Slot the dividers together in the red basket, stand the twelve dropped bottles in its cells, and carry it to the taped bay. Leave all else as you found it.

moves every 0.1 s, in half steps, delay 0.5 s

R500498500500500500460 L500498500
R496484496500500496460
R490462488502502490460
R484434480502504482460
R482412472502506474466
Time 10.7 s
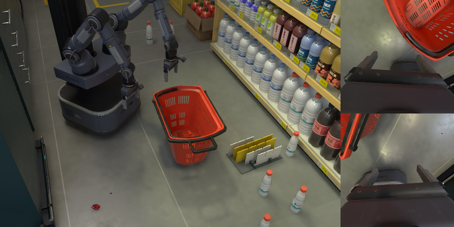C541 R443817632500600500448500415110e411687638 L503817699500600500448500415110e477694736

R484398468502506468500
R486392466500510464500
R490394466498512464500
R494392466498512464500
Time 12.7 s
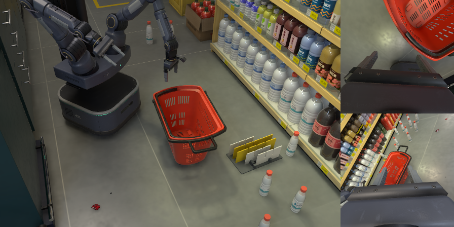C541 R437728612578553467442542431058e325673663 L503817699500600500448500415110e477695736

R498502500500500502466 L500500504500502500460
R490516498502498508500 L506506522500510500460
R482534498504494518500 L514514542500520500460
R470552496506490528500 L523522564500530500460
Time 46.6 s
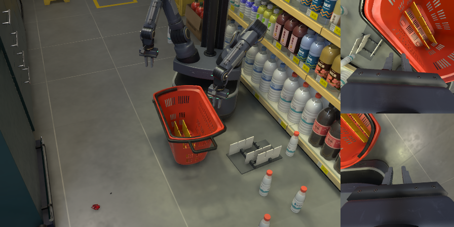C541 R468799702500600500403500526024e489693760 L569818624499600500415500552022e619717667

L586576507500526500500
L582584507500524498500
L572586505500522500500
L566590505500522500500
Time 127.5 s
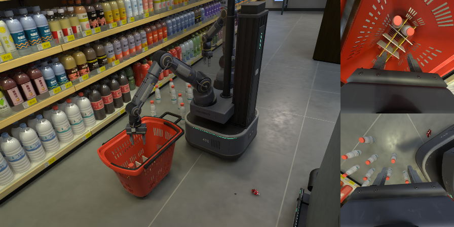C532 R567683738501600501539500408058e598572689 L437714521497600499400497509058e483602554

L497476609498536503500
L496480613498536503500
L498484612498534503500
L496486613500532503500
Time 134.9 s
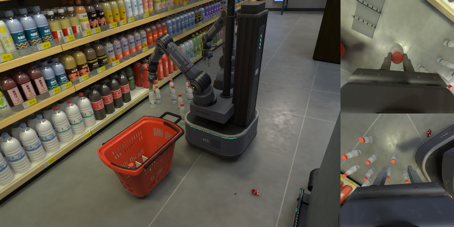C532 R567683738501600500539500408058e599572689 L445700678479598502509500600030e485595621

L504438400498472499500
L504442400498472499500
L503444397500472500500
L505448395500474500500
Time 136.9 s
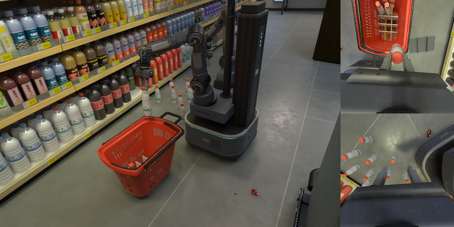C532 R567683738501600500539500408058e598572689 L448654570488598484420500560030e529576563

L498514385497468500500
L498514390499474502500
L497514392499480502500
L498510410
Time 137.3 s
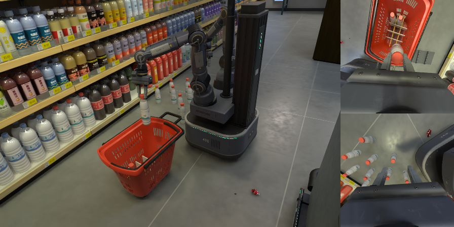C532 R567683738500600500539500408058e598572689 L448655546492598482408500539030e527575565

L498506433498496499500
L500502464
hold
L503496500
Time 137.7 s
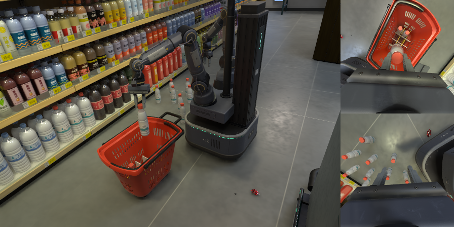C532 R567683738500600500539500408058e598572689 L447659522497598480401500517030e515576569

hold
hold
hold
L502496501
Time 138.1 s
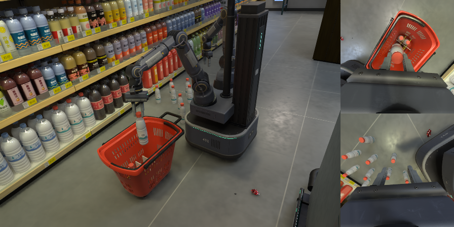C532 R567683738501600501539500408058e598572689 L447661508498598479401501512030e503580570

L503496502
hold
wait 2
L502522501
L502548501
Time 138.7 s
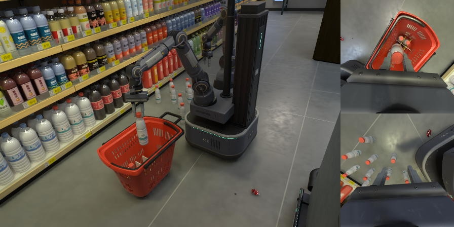C532 R567683738501600501539500408058e598572689 L447661508498598479401501512030e504580570

L503578500
L501592498
L501602498
L502604501
L502602501
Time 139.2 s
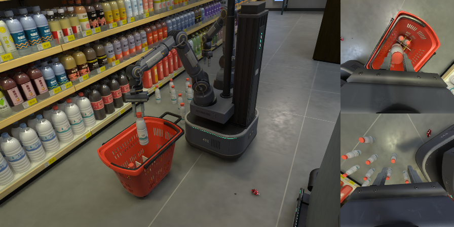C532 R567683738501600501539500408058e598572689 L447662508498598479401500512030e503580570

L502600501
L500600500
L502598501
L502594501
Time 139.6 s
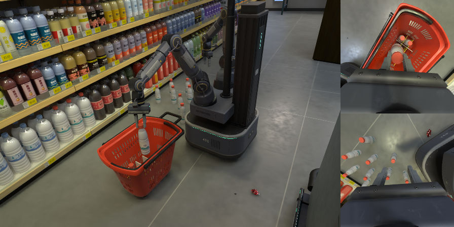C532 R567683738501600501539500408058e598572689 L447679508498598479401501512030e495585569

L502584501
L500566500
L500560500
L500572500
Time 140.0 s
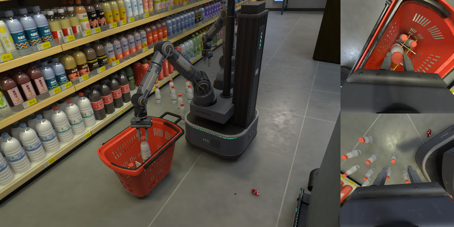C532 R567683738501600500539500408058e598572689 L447703508498598479401501512030e484594567

L502586501
L502584501
L500570500
L502548501
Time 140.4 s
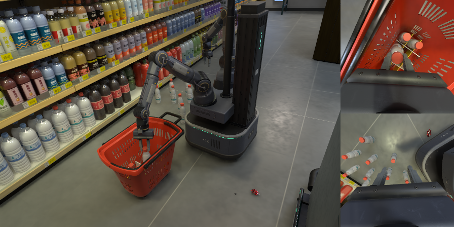C532 R567683738501600501539500408058e598572689 L447722508498598479401501512030e476604562

L500528500500500503512
L500510500
L501500498500500500500
L502498501
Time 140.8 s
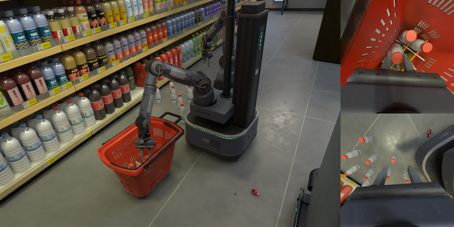C532 R567683738501600501539500408058e598572689 L447739508498598479401501512030e470616558

hold
hold
L502472501
L502442504500500500516
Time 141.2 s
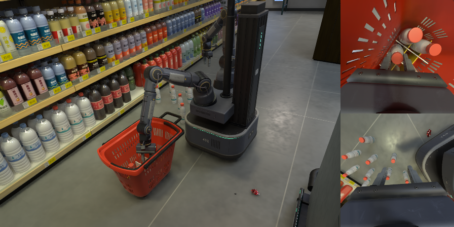C532 R567683738501600501539500408058e598572689 L447747508497598479401500512040e468622555

L505416516
L510410533500502500500
L513424545501514498500
L517444553501528496500
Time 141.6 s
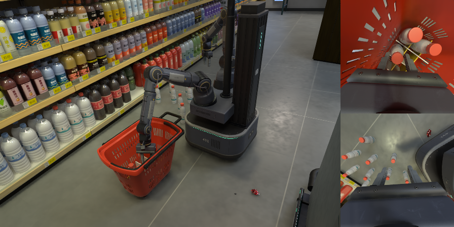C532 R567683738501600501539500408058e598572689 L447747508498598480401500512042e468622556

L518454562501536496500
L520454569501538496500
L520452576501538496500
L521452584501538496500
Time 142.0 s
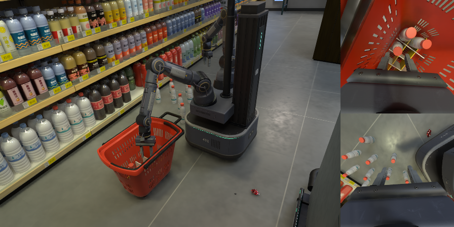C532 R567683738501600501539500408058e598572689 L448732511497598479401500513049e472610561

L522452590501538496500
L525454592501538496500
L525454599501538496500
L525456602504538495500
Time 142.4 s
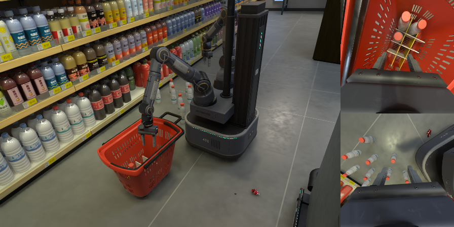C532 R567683738501600501539500408058e598572689 L451723522496598480405502532058e480597568

L524458604504538495500
L525462602501536496500
L524466607501536496500
L524468609501536496500
